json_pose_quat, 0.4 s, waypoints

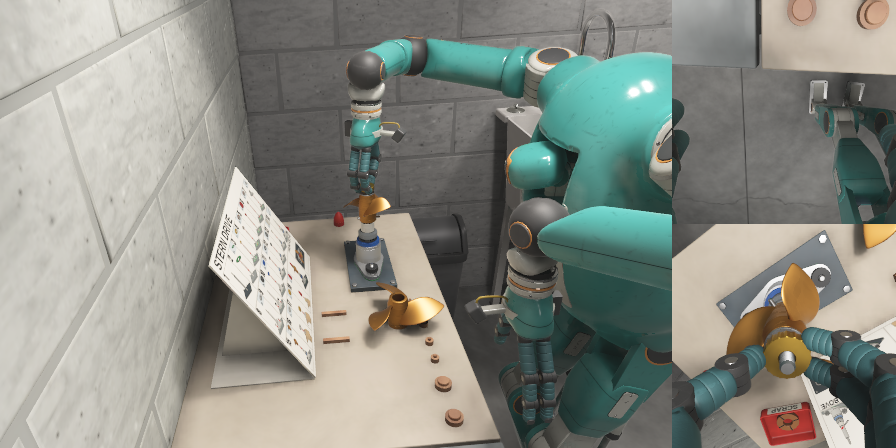R 441 -156 1007, 1 1 -100, 48 88 1, 22, tips 0 -20 145, 12 19 146, -12 20 146. L 276 308 907, 0 0 -100, 0 -100 0, 126, tips 0 75 145, 12 -74 147, -12 -74 147. Base. Camera 535 842 1453, -2 -88 -47, -100 5 -5
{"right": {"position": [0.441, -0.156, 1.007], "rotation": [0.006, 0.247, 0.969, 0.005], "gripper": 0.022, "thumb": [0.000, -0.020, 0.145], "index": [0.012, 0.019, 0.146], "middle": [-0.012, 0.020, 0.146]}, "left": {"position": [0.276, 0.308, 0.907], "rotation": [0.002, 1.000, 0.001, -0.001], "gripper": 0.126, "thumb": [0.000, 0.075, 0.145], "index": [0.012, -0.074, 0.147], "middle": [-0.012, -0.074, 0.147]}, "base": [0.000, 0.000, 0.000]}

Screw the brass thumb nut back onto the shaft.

{"right": {"position": [0.440, -0.157, 1.005], "rotation": [0.006, 0.669, 0.743, 0.005], "gripper": 0.008, "thumb": [0.000, -0.003, 0.138], "index": [0.012, 0.005, 0.141], "middle": [-0.012, 0.004, 0.140]}, "left": {"position": [0.276, 0.307, 0.907]}}
